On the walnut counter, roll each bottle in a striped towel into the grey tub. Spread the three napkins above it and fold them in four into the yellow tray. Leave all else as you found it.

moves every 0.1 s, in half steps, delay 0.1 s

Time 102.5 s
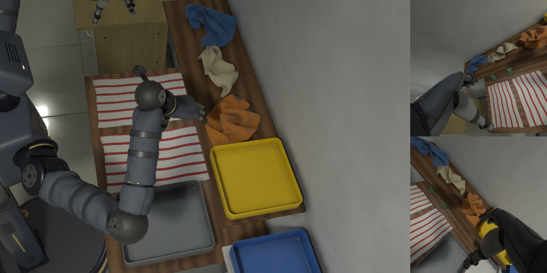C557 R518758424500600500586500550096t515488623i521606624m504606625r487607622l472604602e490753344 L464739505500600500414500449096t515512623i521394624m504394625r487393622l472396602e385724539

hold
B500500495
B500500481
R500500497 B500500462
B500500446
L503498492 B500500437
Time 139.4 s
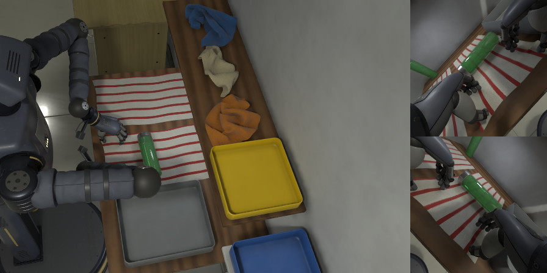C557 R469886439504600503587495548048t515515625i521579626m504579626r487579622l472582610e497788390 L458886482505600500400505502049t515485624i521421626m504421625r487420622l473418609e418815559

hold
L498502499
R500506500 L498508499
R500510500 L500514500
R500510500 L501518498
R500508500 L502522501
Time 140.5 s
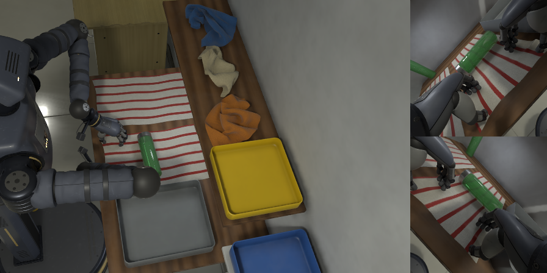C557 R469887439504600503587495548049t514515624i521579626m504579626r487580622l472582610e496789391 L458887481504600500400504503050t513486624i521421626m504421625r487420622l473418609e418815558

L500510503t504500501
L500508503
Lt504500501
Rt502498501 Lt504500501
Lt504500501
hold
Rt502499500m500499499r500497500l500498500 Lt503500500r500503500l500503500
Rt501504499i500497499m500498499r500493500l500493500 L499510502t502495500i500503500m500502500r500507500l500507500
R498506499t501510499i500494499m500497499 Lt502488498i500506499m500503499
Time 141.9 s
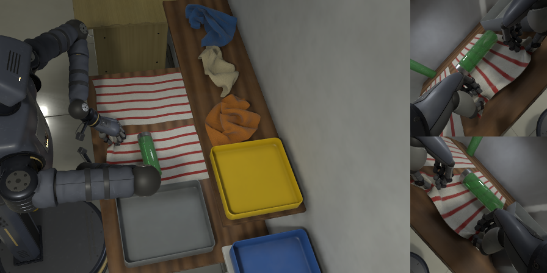C557 R469888439504600503587495548009t517542619i521563623m504569624r487570622l473573610e496789392 L458888481505600500400505502010t517458619i521436623m504431624r487430622l473428609e417816559

R496502499t498480506i500508503m500502502r500501500l500501499 L492510501t499510504i500498501m500502501
R496504499i500506502 L492512501t499510503i500497501m500500501r500502500l500501500
R495508496t499492502i500499500m500498500r500497500l500498500 L492512501t499512504i500496502r500497500l500497500
R495508496t500499500i500497499r500493500l500493500 Lt499514504m500501501
Rt500503500i500495499m500498499 L492514501t499516504i500496502
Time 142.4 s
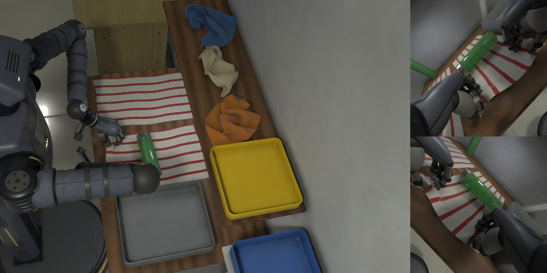C557 R468887439505600502588495548020t515533622i521568625m504568625r487567622l472569609e496789394 L457888481507600500400507502015t516463622i521435625m504432625r487433622l473431609e416816559

Lt499517504
R498506499t500502500 Lt499518504
Rt500500501m500499500r500499500 Lt499520503m500502500
Rt500497501 L495516504t499521503i501498500
Rl500499500e495486526 Lt500522503
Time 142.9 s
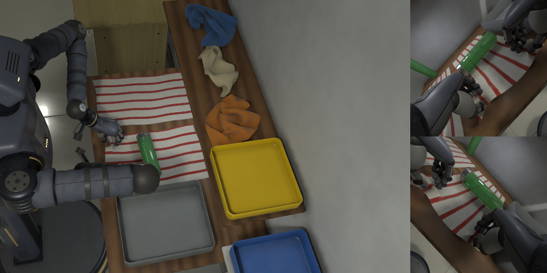C557 R467888438505600502588495548014t515536622i521565625m504567625r487563622l472565609e496790394 L457887481507600500400507502019t515467623i521432626m504433625r487432622l473430609e416816559

Rt500496501r500499500 Lt500522503
Rt500495502i500501501 Lt500522503i500501500
Lt500523503m500499500
Rt500495502l500499500 Lt500523503
Rr500499500
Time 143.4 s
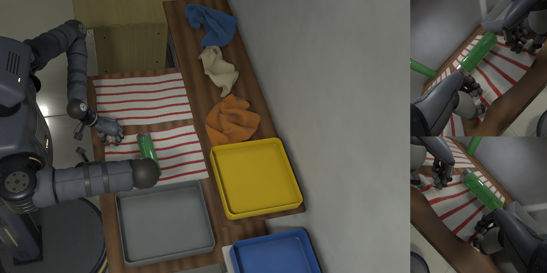C557 R467887438505600502588495548016t515535623i521565626m504567625r487562622l472564609e495787397 L457887481506600500400506503025t514472624i521432626m504433625r487432622l473430609e416816559

Lt501522503
Lt501521502
hold
Lt502519501
hold
Lt502517501
Lt502516500
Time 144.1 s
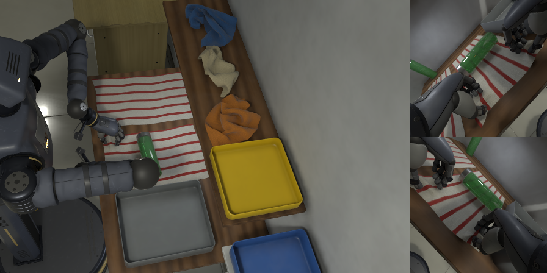C557 R467887438505600502588495548016t515535623i521565626m504567625r488561622l472564609e495787397 L457887481506600500400506503029t514477626i521432626m504432626r487432622l473430609e417816559

Lt503515500
Rm500500501l500499500 Lt502507501i500502500m500502500r500502500l500502500
R500506500499500502500l500500501 L495518504499500504500t501495499i499504499m500502499r500507500l500506500
R500506500499498504500t500494502m500499501r500502500l500503500 L495514504500498507500t502486497i499507498m500503499
Rt500493502m500499500r500504500l500504500 L499512504501498506500t503481494i499510497m500504498l500504500
R501506498m500499500l500504500 L503508502t502484496i500507498
